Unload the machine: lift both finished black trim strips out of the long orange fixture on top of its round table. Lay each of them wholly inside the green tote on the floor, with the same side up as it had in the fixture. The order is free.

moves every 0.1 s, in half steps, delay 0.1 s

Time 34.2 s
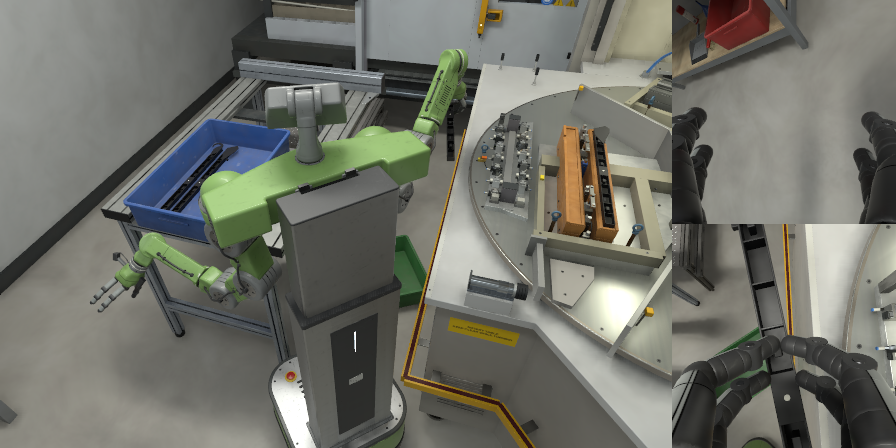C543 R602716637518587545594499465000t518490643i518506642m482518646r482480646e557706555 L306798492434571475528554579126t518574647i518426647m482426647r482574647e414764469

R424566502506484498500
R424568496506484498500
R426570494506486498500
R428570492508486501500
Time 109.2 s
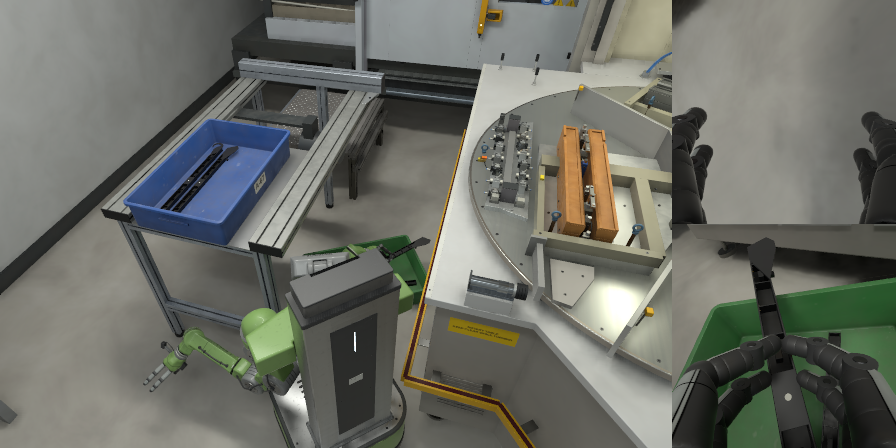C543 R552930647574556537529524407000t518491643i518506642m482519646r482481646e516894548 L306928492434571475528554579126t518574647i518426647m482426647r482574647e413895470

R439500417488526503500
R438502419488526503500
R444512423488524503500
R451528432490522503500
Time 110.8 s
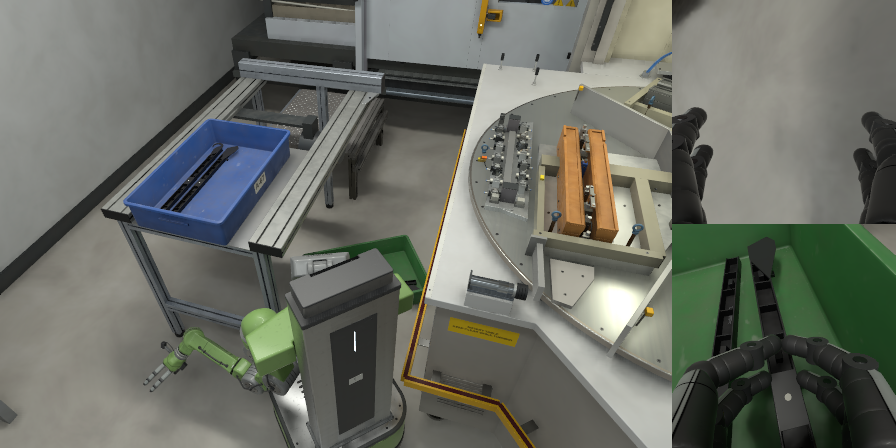C543 R531964617578563506499510400000t518491643i518506642m482519646r482481646e505893547 L306929492434571475528554579126t518574647i518426647m482426647r482574647e413896470

R498516500
R500512500
R500506500
hold
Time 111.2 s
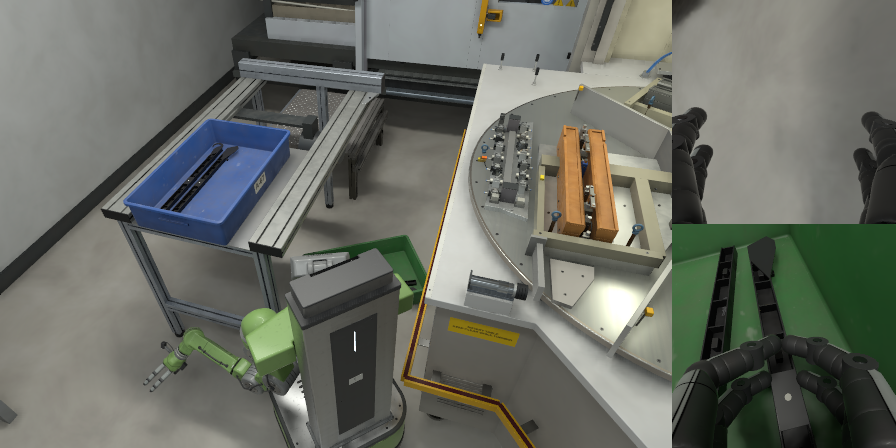C543 R531968617578563506499510401000t518491643i518506642m482519646r482481646e504891550 L306929492434571475528554579126t518574647i518426647m482426647r482574647e413896470

hold
hold
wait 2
R502498500
R502500500
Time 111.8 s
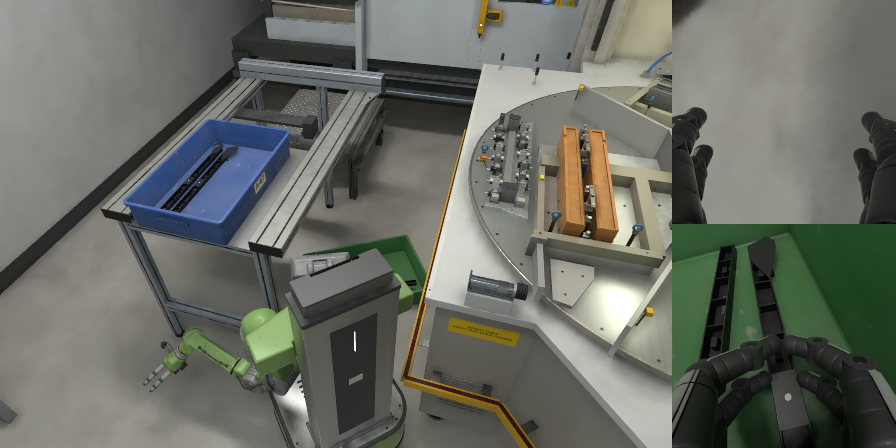C543 R531969617578563506499510401000t518491643i518506642m482519646r482481646e504892550 L306929492434571475528554579126t518574647i518426647m482426647r482574647e413896470

R502500500
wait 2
Rm500488496
Rt500496501i500504501m500493497r500508497
Rt500489502i500513503m500501499r500500499
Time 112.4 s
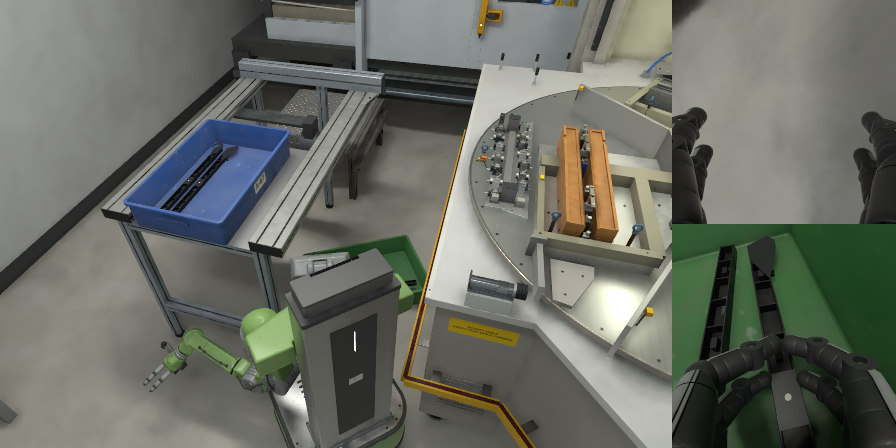C543 R531969617578563506499510401000t518491643i518506642m482519646r482481646e504891550 L306929492434571475528554579126t518574647i518426647m482426647r482574647e413896470

Rt500484503i500518504m500506500r500494500
Ri500515503m500507501r500493501
Rm500506501
Rm500503501
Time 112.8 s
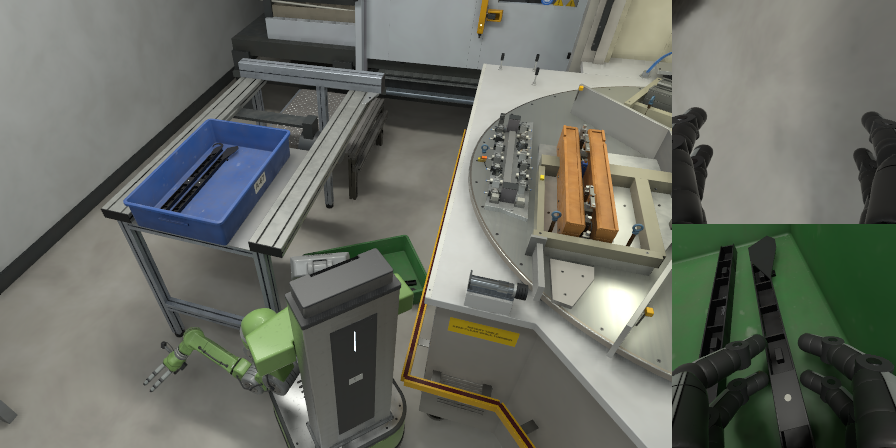C543 R531969617578563506499510401030t518476646i518522646m482523646r482476646e504891550 L306929492434571475528554579126t518574647i518426647m482426647r482574647e413896470

Ri500502500m500501500
R500496500r500501500
R500480500r500501500
R500462500
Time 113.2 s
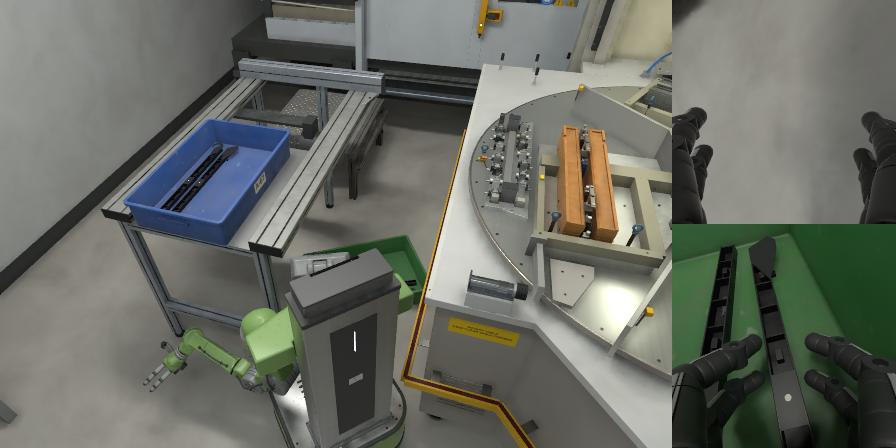C543 R531968617577563506499510401036t518474647i518526646m482526647r482474647e504892550 L306929492434571475528554579126t518574647i518426647m482426647r482574647e413896470

R500444500
R500430500
R500416500
R502404500t500497500i500503500m500502500r500497500
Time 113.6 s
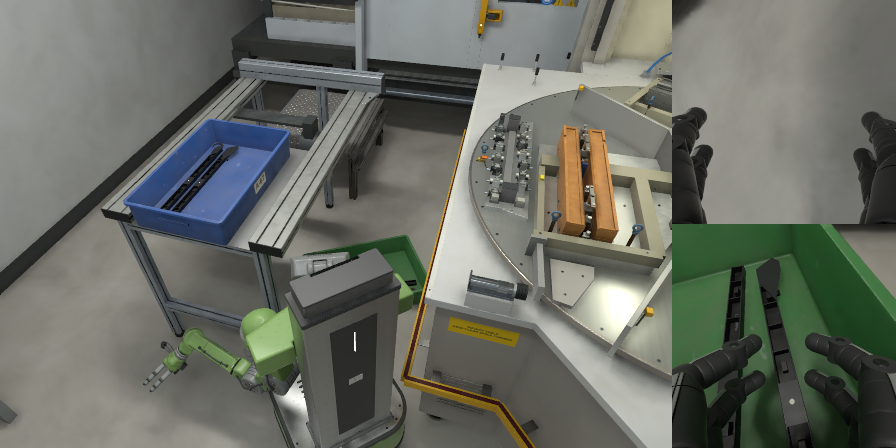C543 R531955617577563506500510401036t518474647i518526646m482526647r482474647e507895544 L306929492434571475528554579126t518574647i518426647m482426647r482574647e413896470

R500396500t500491500i500508500m500508500r500491500
R498392500498500500500t500486500i500513500m500513500r500486500
R494394500496500500500t500484500i500517500m500517500r500483500
R494402498496498502500t500486500i500515500m500515500r500485500
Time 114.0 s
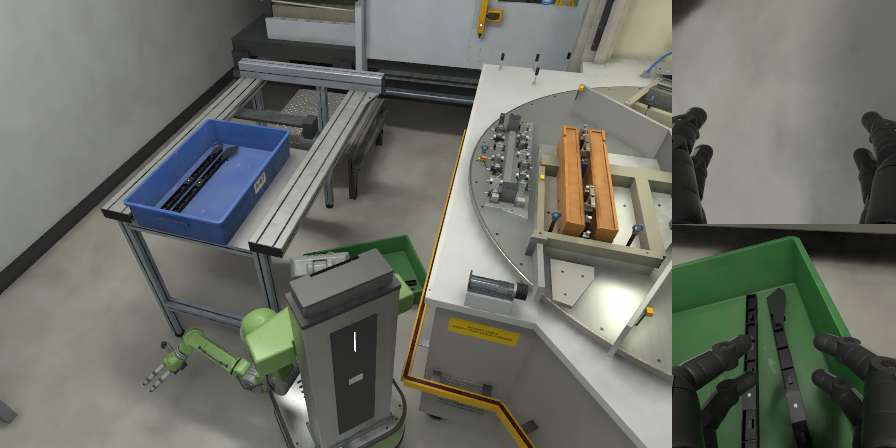C543 R530933617577564507500510400057t518463647i518536647m482536647r482464647e508895540 L306929492434571475528554579126t518574647i518426647m482426647r482574647e413896470

R490414499496498504500t500492500
R488426499494496503500
R486440499492496505500
R486454499492496505500
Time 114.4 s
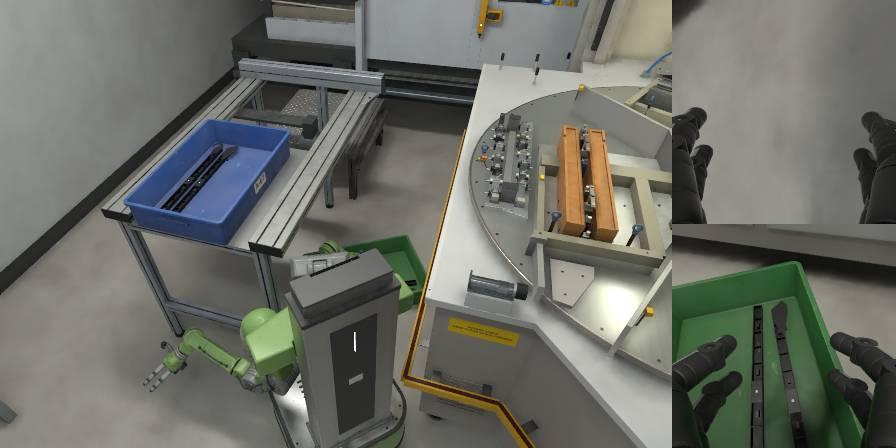C543 R528916617574566507503506400079t518452647i518547646m482548647r482452647e507892542 L306929492434571475528554579126t518574647i518426647m482426647r482574647e413896470

R492474499496498504500e495494508
Re498502504
hold
R500498500500500500500
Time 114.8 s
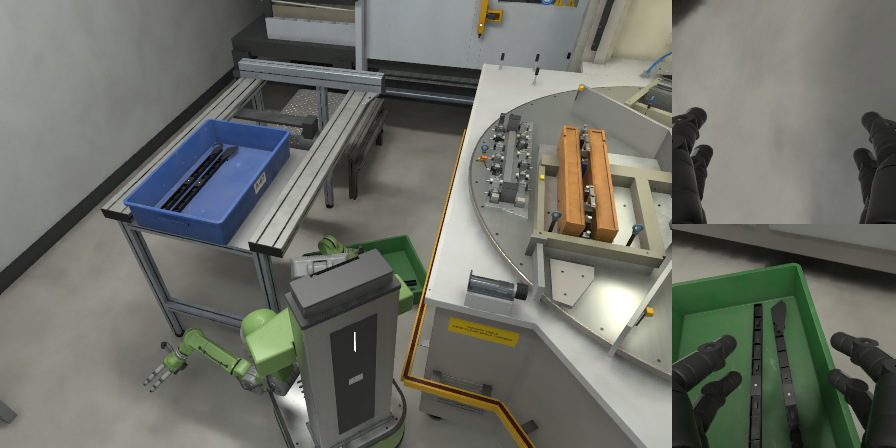C543 R526911617573568506505504400080t518452647i518548646m482548647r482452647e506890544 L306929492434571475528554579126t518574647i518426647m482426647r482574647e413896470

hold
hold
hold
hold
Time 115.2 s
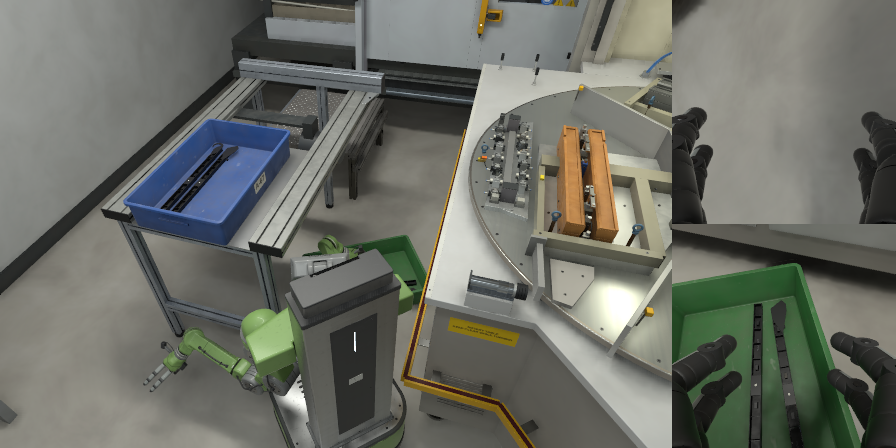C543 R526911617573568506505504400080t518452647i518548646m482548647r482452647e506890544 L306929492434571475528554579126t518574647i518426647m482426647r482574647e413896470

hold
hold
hold
hold
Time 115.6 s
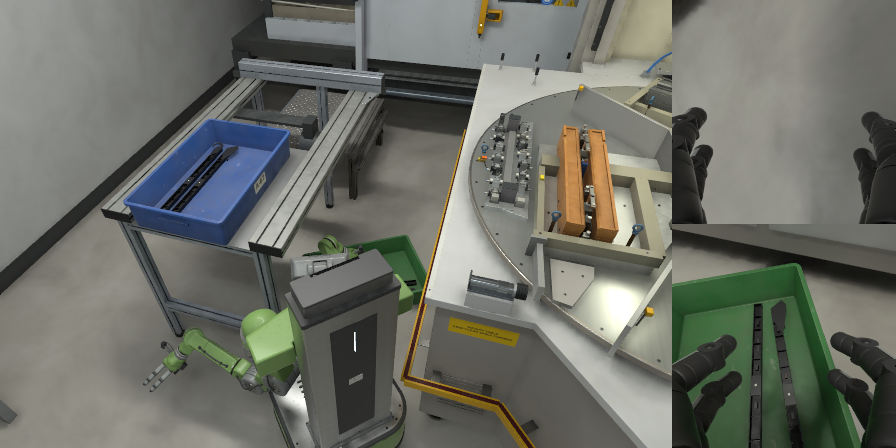C543 R526911617573568506505504400080t518452647i518548646m482548647r482452647e506890544 L306929492434571475528554579126t518574647i518426647m482426647r482574647e413896470

done
